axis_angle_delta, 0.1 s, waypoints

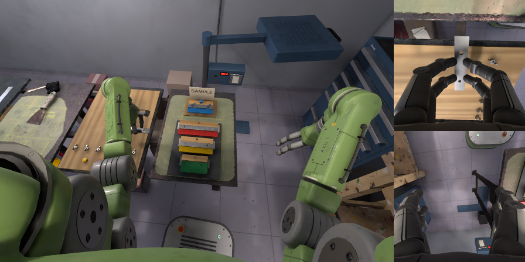R 433 -310 204, 0 0 -100, 0 100 0, 126, tips 18 -74 147, 18 74 147, -18 74 147, -18 -74 147. L 494 366 87, 1 0 -100, -100 -7 -1, 9, tips 18 13 144, 18 -12 144, -18 -12 145, -18 16 145. Base. Camera 101 12 780, 52 9 -85, 17 -99 0

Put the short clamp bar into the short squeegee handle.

right position: 0.0 -0.1 0.0; rotation: 0.51 -0.86 0.00 0.1
left position: -4.1 -9.6 0.8; rotation: -0.74 0.38 0.55 0.6; gripper: 0.0; thumb: 0.0 -2.1 -1.1; index: 0.0 3.0 -1.8; middle: 0.0 3.3 -2.1; ring: 0.0 -3.3 -1.9
base: 0.0 0.0 0.0
